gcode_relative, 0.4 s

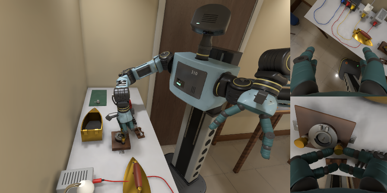R 424 -71 39, -13 1 -99, -9 -100 0, 18, tips 19 -17 108, 19 17 109, -19 8 103, -19 -8 104. L 316 376 317, 42 8 -90, 27 -96 4, 112, tips 19 66 131, 19 -66 131, -19 -66 131, -19 66 131. Base. Camera 720 496 583, -51 -73 -46, -84 53 10

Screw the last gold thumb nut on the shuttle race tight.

T1 G91 G1 X7.7 Y-14.3 Z-0.2 A0.0 B0.0 C48.2 S22.8
T1 M100 (thumb) 0.0 0.7 1.0
T1 M100 (index) 0.0 1.6 0.9
T1 M100 (middle) 0.0 8.2 5.5
T1 M100 (ring) 0.0 -7.2 4.0
